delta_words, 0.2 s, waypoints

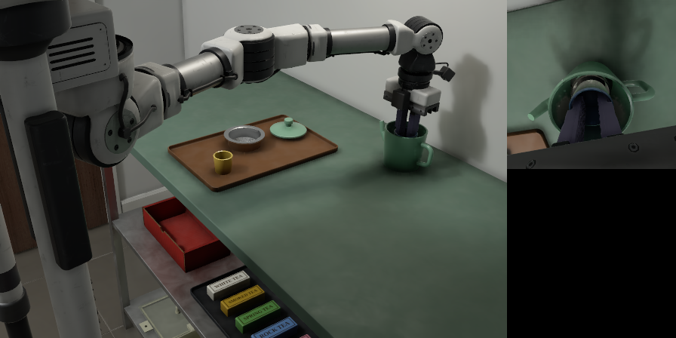R 336 557 1121, 0 100 1, 60 1 -80, 18. Base. Camera 628, 0 50 87, 100 -1 0

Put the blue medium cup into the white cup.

R down 20 tipaway 0 open 2 B500500500
